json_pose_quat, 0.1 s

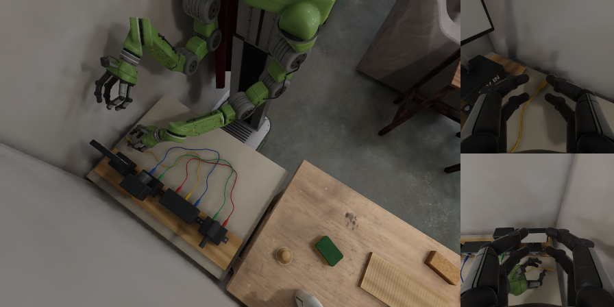R 607 -198 345, 86 0 -50, 0 -100 0, 27, tips 18 -21 146, 18 21 146, -18 21 147, -18 -21 147. L 623 -204 67, 40 -76 -51, -89 -46 0, 26, tips 18 21 146, 18 -21 146, -18 -21 147, -18 21 147. Base. Camera 746 356 1007, -31 -17 -93, -56 83 4
{"right": {"position": [0.607, -0.198, 0.345], "rotation": [0.000, 0.867, -0.002, 0.499], "gripper": 0.027, "thumb": [0.018, -0.021, 0.146], "index": [0.018, 0.021, 0.146], "middle": [-0.018, 0.021, 0.147], "ring": [-0.018, -0.021, 0.147]}, "left": {"position": [0.623, -0.204, 0.067], "rotation": [0.256, 0.743, -0.451, 0.423], "gripper": 0.026, "thumb": [0.018, 0.021, 0.146], "index": [0.018, -0.021, 0.146], "middle": [-0.018, -0.021, 0.147], "ring": [-0.018, 0.021, 0.147]}, "base": [0.000, 0.000, 0.000]}

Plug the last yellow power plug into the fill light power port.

{"right": {"position": [0.607, -0.198, 0.344], "gripper": 0.026, "middle": [-0.018, 0.022, 0.147], "ring": [-0.018, -0.022, 0.147]}, "left": {"position": [0.622, -0.229, 0.064], "rotation": [0.302, 0.694, -0.516, 0.401], "middle": [-0.018, -0.022, 0.146], "ring": [-0.018, 0.022, 0.146]}}
